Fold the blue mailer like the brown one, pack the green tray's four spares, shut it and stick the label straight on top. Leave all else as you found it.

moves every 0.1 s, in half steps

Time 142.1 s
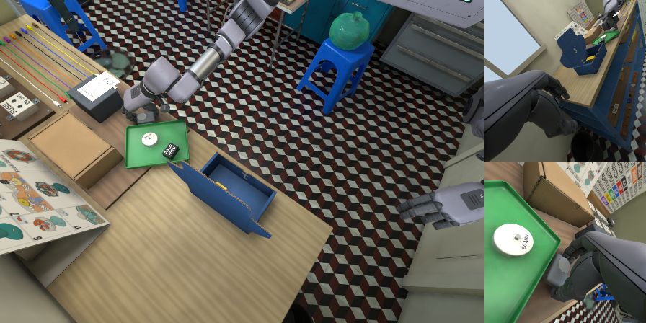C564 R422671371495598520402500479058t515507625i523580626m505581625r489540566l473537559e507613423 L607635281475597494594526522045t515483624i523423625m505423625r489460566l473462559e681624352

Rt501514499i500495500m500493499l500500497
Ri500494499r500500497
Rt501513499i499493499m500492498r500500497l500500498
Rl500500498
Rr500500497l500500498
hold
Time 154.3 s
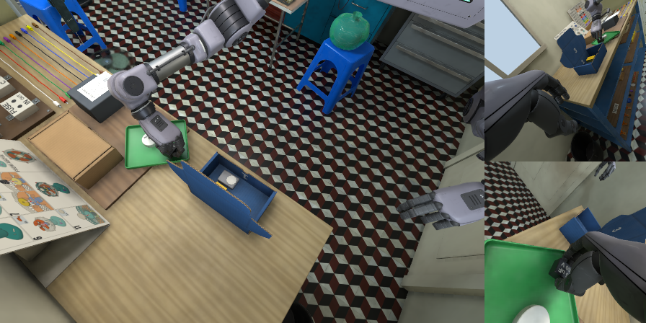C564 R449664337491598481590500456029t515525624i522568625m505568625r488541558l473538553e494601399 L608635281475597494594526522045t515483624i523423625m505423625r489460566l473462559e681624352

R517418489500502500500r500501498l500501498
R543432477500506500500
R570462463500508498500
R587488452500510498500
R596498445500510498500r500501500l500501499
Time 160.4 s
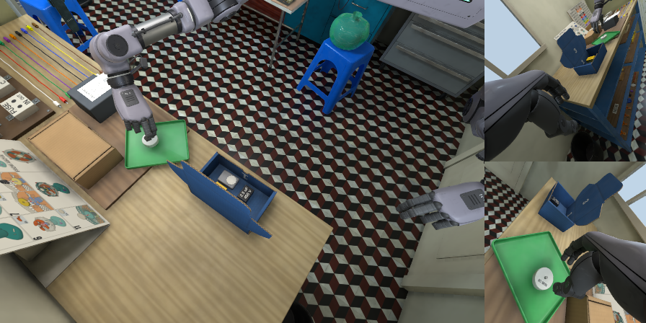C564 R431654346484598487562500422047t515516624i523578626m505578625r489540566l473538559e487595414 L607635281475597494594526522045t515483624i523423625m505423625r489460566l473462559e681624352

R494502504
hold
hold
R498522500t500497500i500503500m500503500
R498542502t500493500i501507500m500507500
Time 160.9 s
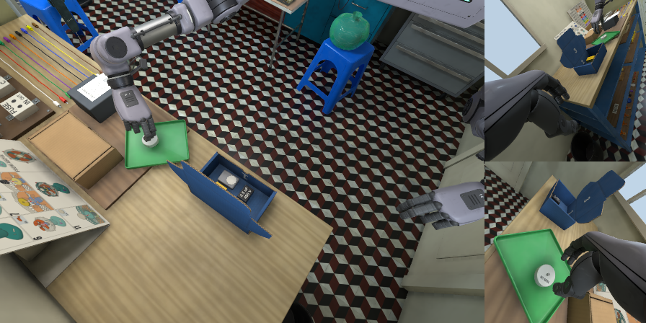C564 R430657347484598487562500421049t515515624i523579626m505579625r489540566l473538559e487595413 L607635281475597494594526522045t515483624i523423625m505423625r489460566l473462559e681624352

R498552502t500491500i501509500m500509500
R498546504
R498538502
R498532502
R498528500
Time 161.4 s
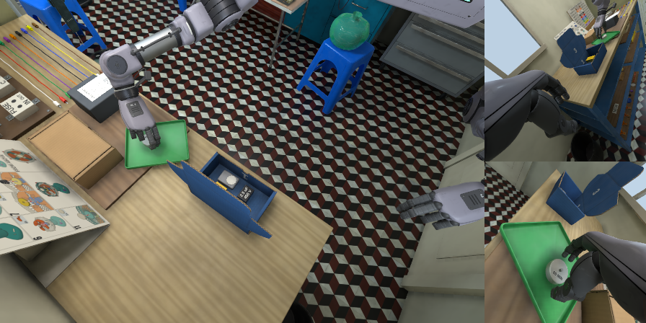C564 R430667348484598487562500421065t515507625i524587626m505587625r489540566l473538559e489596406 L607635281475597494594526522045t515483624i523423625m505423625r489460566l473462559e681624352

R500526500
R500516498
R500506500
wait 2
Rt500504500i500497500m500497500
Rt500506500i500495500m500495500
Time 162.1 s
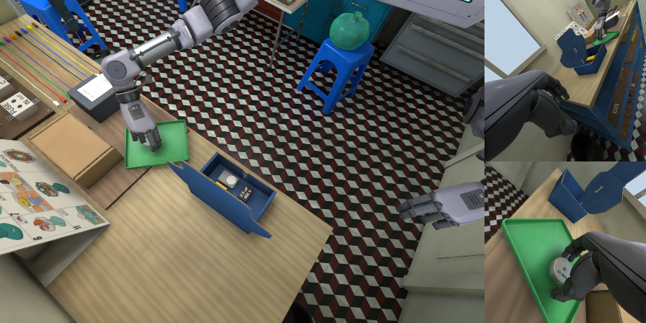C564 R430670348484598487562500421065t515507625i524587625m505587625r489540566l473538559e489596403 L607635281475597494594526522045t515483624i523423625m505423625r489460566l473462559e681624352

Rm500495500
Rt500504500i500495500m500495500
Rt500504500i500495500m500495500
Ri500495500m500495500
Rt500504500i500495500m500495500
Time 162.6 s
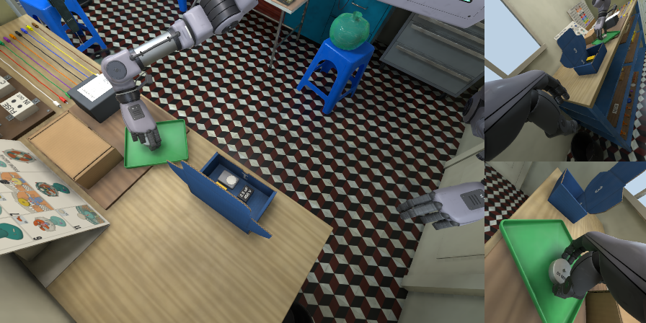C564 R430670348484598487562499421051t515515625i524583625m505578625r489540566l473538559e489596403 L607635281475597494594526522045t515483624i523423625m505423625r489460566l473462559e681624352

Rt500504500i500495500m500495500
Rt500504500i500495500m500495500
Rt500499500i500495500m500500499
Ri500495500m500501500
Ri500495500
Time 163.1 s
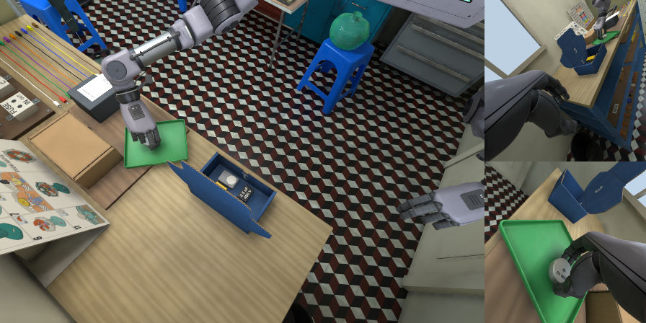C564 R430670348484598487562499421047t515516625i523579625m505576625r489540566l473538559e489596403 L607635281475597494594526522045t515483624i523423625m505423625r489460566l473462559e681624352

Ri500495500
Ri500495500
Rt500501500i500499500m500499500
Rt501507499i500498499m500497499r500500499
Rt501512498i500495499m500495498r500500497l500500498
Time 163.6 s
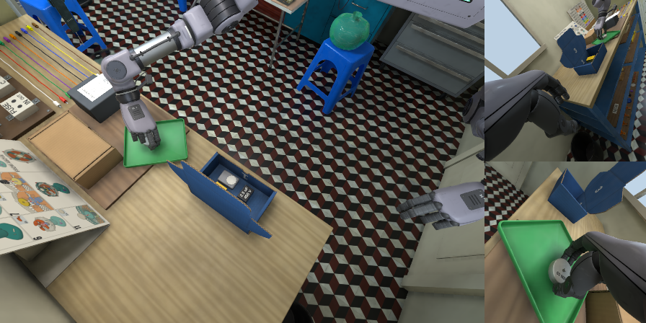C564 R430670348484598487562500421045t515516624i523577625m505575625r489540566l473538559e489596403 L607635281475597494594526522045t515483624i523423625m505423625r489460566l473462559e681624352

Rt501514498i499493499m500494498
Rr500500497l500500497
Ri499491499m500494499r500500497
Rl500500498
Rr500500497l500500498
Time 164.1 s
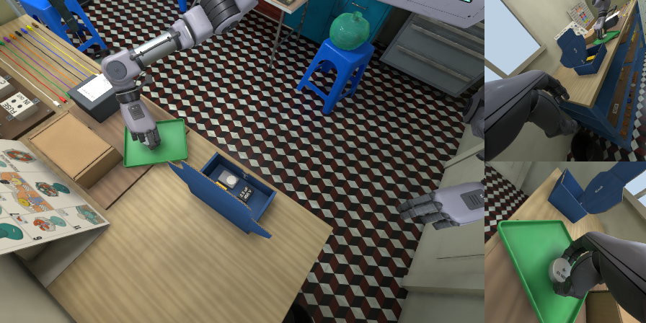C564 R430670348484598487562500421043t515517624i523577625m505574625r489540561l473538555e489596403 L607635281475597494594526522045t515483624i523423625m505423625r489460566l473462559e681624352

Rr500501497l500500498
R500482502
R500444502r500501497l500501498
R508416495
R525410484500496500500
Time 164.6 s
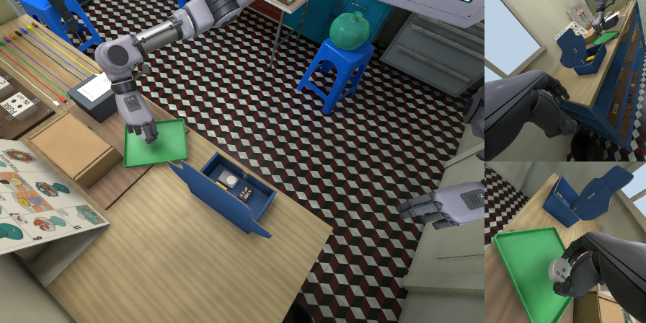C564 R431658347483598487562501421043t515517624i523576625m505574625r488541557l473539553e488596411 L607635281475597494594526522045t515483624i523423625m505423625r489460566l473462559e681624352

R554432470500492500500r500501499l500501498
R581464456500490498500
R597490447500488498500
R598498445498488498500
R598498443498486500500
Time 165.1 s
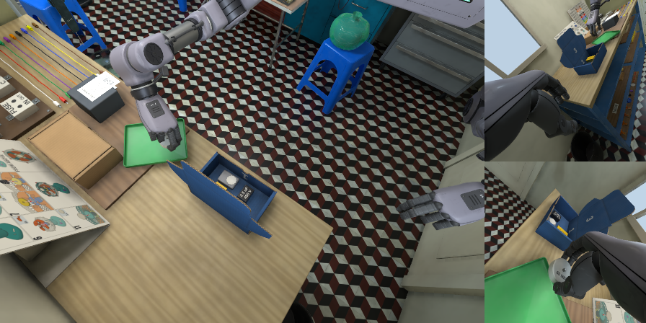C564 R453651335485598486569500428043t515517624i523576625m505574625r488542556l472539551e493602417 L607635281475597494594525522045t515483624i523423625m505423625r489460566l473462559e681624352

R598500443500486500500
R598500439500488498500
R594500435500490498500
R589500432500490498500
R587502426500490500500
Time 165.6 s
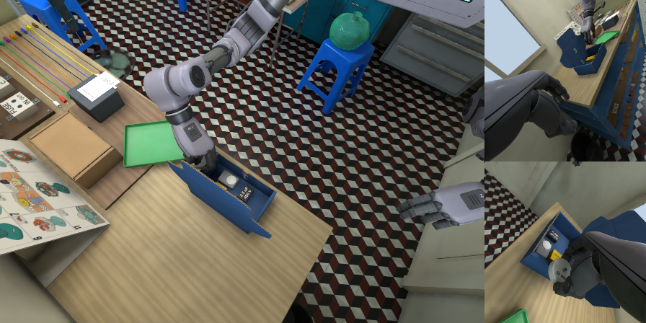C564 R477651318487598484576500435043t515517624i523576625m505574625r488542556l472539551e508614405 L607635281475597494594525522045t515483624i523423625m505423625r489460566l473462559e680624352

R583502426500492500500
R585502424500492500500
R583504426500492500500
R583506424500492500500
R566522437496494502500
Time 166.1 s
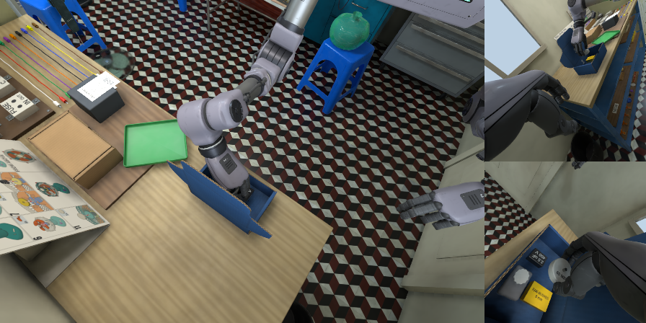C564 R497652300488598483580500441043t515517624i523576625m505574625r488542556l472539551e527618384 L607635281475597494594525522045t515483624i523423625m505423625r489460566l473462559e680624352

R539546457494496504500
R514566477492498507500
R499572486490500507500
R495566492490500505500
R496546496494500504500
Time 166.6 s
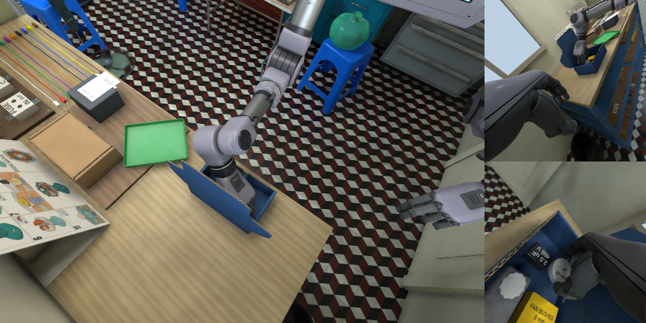C564 R502669292484596476582500442043t515517624i523576625m505574625r488542556l472539551e534619380 L607635281475597494594526522045t515483624i523423625m505423625r489460566l473462559e681624352

R496530500
R498522500
R498514500
R500506500
hold
hold
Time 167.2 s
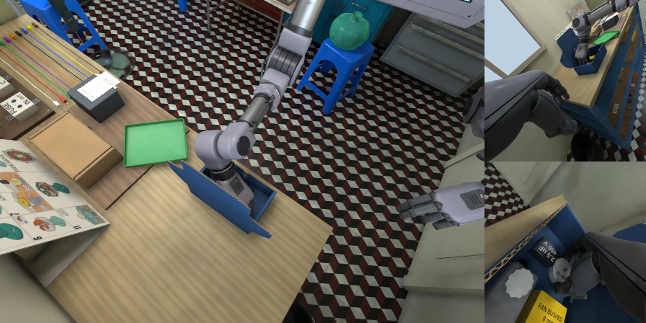C564 R501673292483596476582500442043t515517624i523576625m505574625r488542556l472539551e534619380 L607635281475597494594526522045t515483624i523423625m505423625r489460566l473462559e681624352

Rt500506499i500496499m500497499
Rt501500500i500500501m500499500
Rt500499500i500501500m500501500
Ri500501500
Rt499500500i500501500m500502500
Rt500499500i500501500
Rt500495500i500505500m500505500
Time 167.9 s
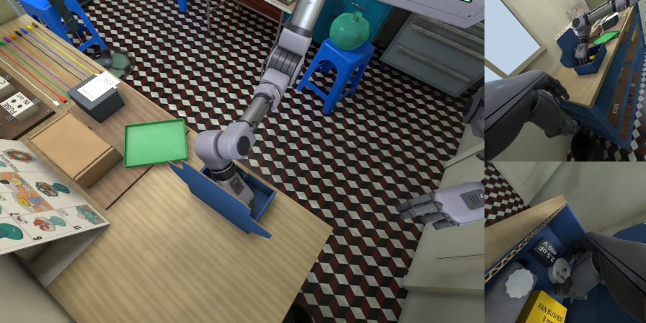C564 R501673292483596476582500442047t515515624i523578626m505576625r488542556l472539551e534619380 L607635281475597494594526522045t515483624i523423625m505423625r489460566l473462559e681624352

Rt500494500i501506500m500507500r500499505l500499504
Rt500496500i500504500r500498506
Rm500504500r500498508l500499505
Rl500499505
Rr500500504
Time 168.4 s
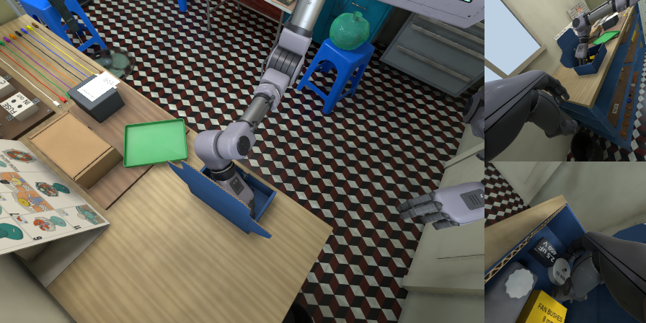C564 R501673292483596476582500442058t515510624i524583626m505583625r489540564l473538556e534619380 L607635281475597494594526522045t515483624i523423625m505423625r489460566l473462559e681624352

hold
Rl500500502
R500480500l500500502
R500448500
R502422504502500498500
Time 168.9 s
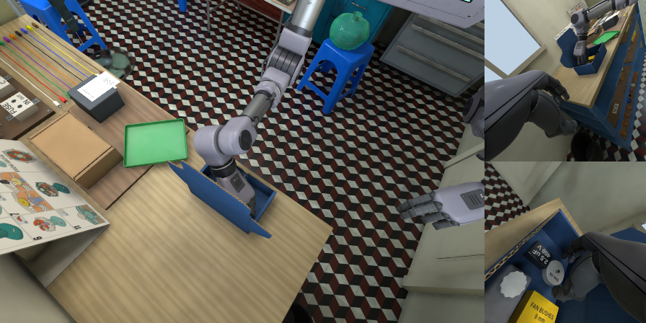C564 R501666292483595476582500442059t515510624i524583626m505584625r489540566l473538560e534619381 L607635281475597494594526522045t515483624i523423625m505423625r489460566l473462559e681624352

R505414510508500493500
R516420525511500491500l500500499
R533436546512500493500
R535460548508500495500
R522484527
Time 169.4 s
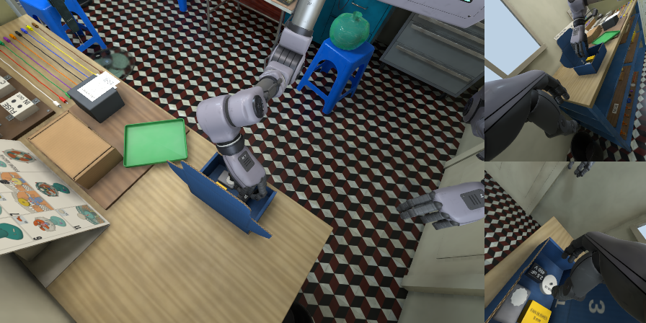C564 R508650301487598483581500442059t515510624i524583626m505584625r489540566l473538559e536621384 L608635281475597494594525522045t515483624i523423625m505423625r489460566l473462559e681624352

R504496506
hold
hold
B500496497
B500485489
